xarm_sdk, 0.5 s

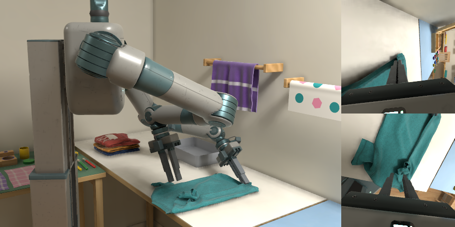R 320 61 86, 28 -27 -92, 65 -65 39, 33. L 626 149 27, 37 -65 -67, 33 -58 75, 2. Base. Camera 193 -1339 631, 8 98 -20, 100 -8 1
right.set_servo_cartesian([319.5, 60.6, 85.6, 157.3, -0.4, 45.1])
right.set_gripper_position(216)
left.set_servo_cartesian([626.2, 148.8, 26.5, 131.7, -0.3, 29.8])
left.set_gripper_position(16)
base.move(0.0, 0.0, 0.0)

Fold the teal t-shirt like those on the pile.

right.set_servo_cartesian([323.6, 58.7, 73.8, 146.7, -1.0, 57.2])
right.set_gripper_position(210)
left.set_servo_cartesian([626.1, 149.1, 26.7, 131.6, -0.3, 29.8])
left.set_gripper_position(0)
